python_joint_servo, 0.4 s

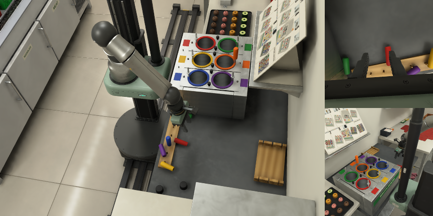R joints -12 32 44 118 -25 30 -10, 330 383 144, -2 24 -97, 99 -16 -6, 40. Torso joints 463. Base. Camera 1207 606 1501, -56 -21 -80, -21 97 -11
arm.servo_j([-0.212, 0.556, 0.775, 2.056, -0.429, 0.528, -0.176])
arm.gripper.move(0.040)
torso.move(0.463)
base.move(0.000, 0.000, 0.000)

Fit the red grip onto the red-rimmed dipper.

arm.servo_j([-0.285, 0.642, 0.602, 2.111, -0.587, 0.338, -0.167])
